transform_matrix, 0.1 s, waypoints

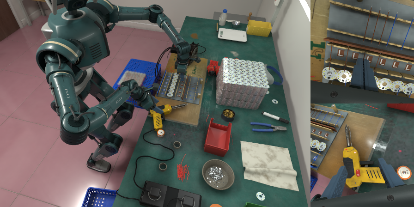R 438 -138 101, 55 31 -78, 48 -87 -1, 62. L 531 165 42, 8 0 -100, -7 -100 0, 0. Base. Camera 550 -822 868, -12 67 -73, 98 19 1
right matrix: 0.680 0.485 0.550 0.438 0.373 -0.875 0.310 -0.138 0.631 -0.006 -0.776 0.101; gripper: 0.062
left matrix: 0.994 -0.071 0.080 0.531 -0.071 -0.997 -0.004 0.165 0.080 -0.001 -0.997 0.042; gripper: 0.000
base: 0.000 0.000 0.000

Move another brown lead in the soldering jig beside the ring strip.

right matrix: 0.679 0.484 0.551 0.439 0.372 -0.875 0.310 -0.137 0.632 -0.005 -0.775 0.101
left matrix: 0.995 -0.073 0.067 0.531 -0.072 -0.997 -0.005 0.165 0.067 0.000 -0.998 0.042; gripper: 0.003
